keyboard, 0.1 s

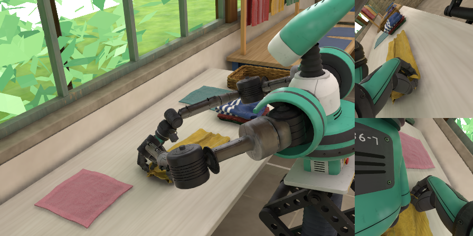R -159 864 1297, 0 100 0, -98 0 -19, 0, tips 16 46 119, 20 60 124, 4 61 124, -12 61 122, -28 63 109. L -67 862 1214, 0 100 1, -56 1 -83, 3, tips 16 -43 120, 21 -60 124, 4 -62 123, -13 -62 122, -28 -63 109. Base. Camera 880, -3 45 89, 100 7 0

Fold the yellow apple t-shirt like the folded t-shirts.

R> d1 thumb 1 1 -1 index 0 -2 -1 middle 0 -2 -1 ring 0 -2 0 little 0 -2 0 L> d1 w1 x3 thumb 0 -1 0 index 1 2 0 middle 1 1 0 ring 0 1 0
